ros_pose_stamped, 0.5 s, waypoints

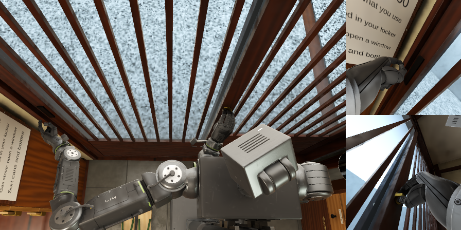R 351 10 1002, 94 -34 -7, 0 -20 98, 2, tips 11 31 104, 17 45 105, 4 47 106, -10 50 103, -23 42 92. L 318 698 941, 93 5 -38, 5 -100 -2, 0, tips 28 -65 79, 24 -92 102, 5 -33 54, -8 -32 49, -18 -31 46. Camera -33 212 1982, 35 0 -94, 1 -100 0
right_pose: {position: {x: 0.3508, y: 0.0100, z: 1.0018}, orientation: {x: 0.636, y: 0.363, z: 0.444, w: 0.517}}
right_gripper: {position: 0.0025}
right_thumb: {thumb_x: 0.0107, thumb_y: 0.0310, thumb_z: 0.1040}
right_index: {index_x: 0.0171, index_y: 0.0447, index_z: 0.1049}
right_middle: {middle_x: 0.0040, middle_y: 0.0475, middle_z: 0.1056}
right_ring: {ring_x: -0.0105, ring_y: 0.0498, ring_z: 0.1033}
right_little: {little_x: -0.0232, little_y: 0.0424, little_z: 0.0920}
left_pose: {position: {x: 0.3183, y: 0.6983, z: 0.9413}, orientation: {x: -0.830, y: -0.012, z: -0.558, w: 0.022}}
left_gripper: {position: 0.0000}
left_thumb: {thumb_x: 0.0277, thumb_y: -0.0654, thumb_z: 0.0795}
left_index: {index_x: 0.0244, index_y: -0.0924, index_z: 0.1020}
left_middle: {middle_x: 0.0047, middle_y: -0.0333, middle_z: 0.0541}
left_ring: {ring_x: -0.0082, ring_y: -0.0316, ring_z: 0.0492}
left_little: {little_x: -0.0184, little_y: -0.0314, little_z: 0.0461}

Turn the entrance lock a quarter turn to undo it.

right_pose: {position: {x: 0.3408, y: 0.0101, z: 1.0003}, orientation: {x: 0.638, y: 0.362, z: 0.445, w: 0.513}}
right_gripper: {position: 0.0080}
right_thumb: {thumb_x: 0.0107, thumb_y: 0.0277, thumb_z: 0.1034}
right_index: {index_x: 0.0168, index_y: 0.0478, index_z: 0.1047}
right_middle: {middle_x: 0.0039, middle_y: 0.0505, middle_z: 0.1054}
right_ring: {ring_x: -0.0105, ring_y: 0.0528, ring_z: 0.1031}
right_little: {little_x: -0.0232, little_y: 0.0449, little_z: 0.0920}
left_pose: {position: {x: 0.3255, y: 0.6980, z: 0.9427}, orientation: {x: -0.828, y: -0.015, z: -0.559, w: 0.021}}
left_thumb: {thumb_x: 0.0273, thumb_y: -0.0659, thumb_z: 0.0799}
left_index: {index_x: 0.0237, index_y: -0.0923, index_z: 0.1015}
left_middle: {middle_x: 0.0047, middle_y: -0.0333, middle_z: 0.0540}
left_ring: {ring_x: -0.0082, ring_y: -0.0315, ring_z: 0.0489}
left_little: {little_x: -0.0186, little_y: -0.0314, little_z: 0.0462}
